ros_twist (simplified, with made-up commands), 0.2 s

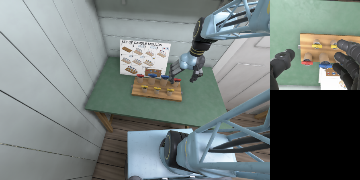R 429 -99 260, 1 0 -100, 21 98 0, 90, tips 0 -58 176, 30 56 177, 0 55 178, -30 55 178. Base. Camera 12 200 746, 58 -3 -82, -5 -100 0

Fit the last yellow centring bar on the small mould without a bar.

finished: true
